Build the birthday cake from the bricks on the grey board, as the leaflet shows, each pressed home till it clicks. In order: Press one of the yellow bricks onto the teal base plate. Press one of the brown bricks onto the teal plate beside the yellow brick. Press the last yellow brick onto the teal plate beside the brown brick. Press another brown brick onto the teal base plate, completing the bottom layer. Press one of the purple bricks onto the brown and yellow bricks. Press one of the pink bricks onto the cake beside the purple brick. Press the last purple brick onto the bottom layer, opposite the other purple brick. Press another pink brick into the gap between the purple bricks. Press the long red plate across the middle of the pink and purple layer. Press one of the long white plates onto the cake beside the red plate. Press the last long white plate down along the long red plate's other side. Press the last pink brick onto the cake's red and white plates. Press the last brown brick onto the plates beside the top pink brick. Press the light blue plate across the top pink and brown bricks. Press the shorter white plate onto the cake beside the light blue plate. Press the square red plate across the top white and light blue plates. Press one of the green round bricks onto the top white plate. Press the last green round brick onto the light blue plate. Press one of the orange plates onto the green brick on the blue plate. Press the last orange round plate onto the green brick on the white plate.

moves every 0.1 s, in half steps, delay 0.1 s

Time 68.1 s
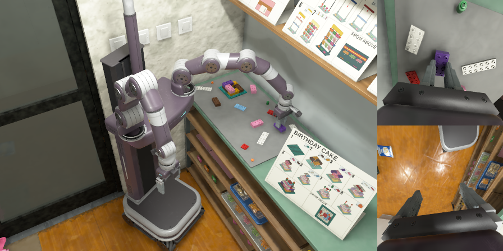C544 R473816486499600501562500578094e456695508 L618838595500600500414501449025e565736603

L447484593500552500500
L442486599501556503500
L441488601501558503500
L441488601502558501500
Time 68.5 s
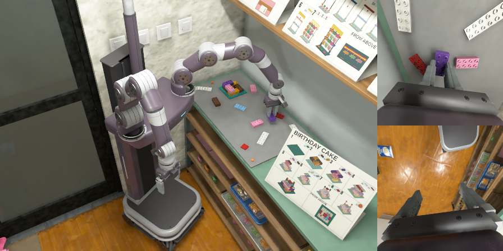C544 R473816486499600501562500578094e456695508 L608835613501600499401501483025e560726614

L441486601502558501500
L440486603502558501500
L440488603504556502500
L441486601504556502500
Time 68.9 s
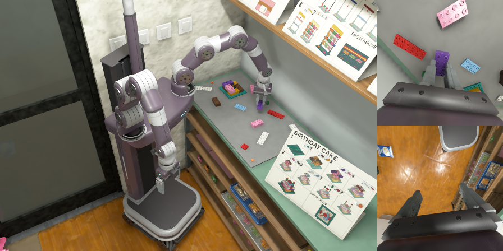C544 R473816486499600501562500578094e456695508 L596832635501600499403501526025e554719627

L439486600501558503500
L439488602501560503500
L441488601502558501500
L444488594504552502500
